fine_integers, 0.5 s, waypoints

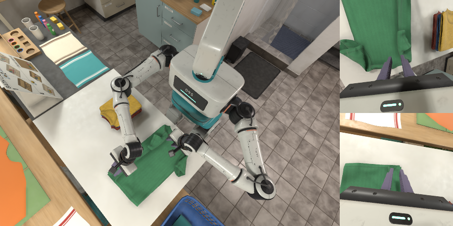R 630 -23 81, 46 -18 -87, -9 -98 15, 23. L 321 70 87, 1 -40 -92, 0 -92 40, 32. Base. Camera 553 207 980, -35 -26 -90, -70 71 7
62968,-2301,8118,28841,-714,7134,2262,32135,7025,8738,27336,14,77,3193,0,0,0

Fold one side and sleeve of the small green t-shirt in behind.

60607,-9998,16037,30968,0,5447,3862,34102,14222,17180,29633,13,116,3793,2,-3,1
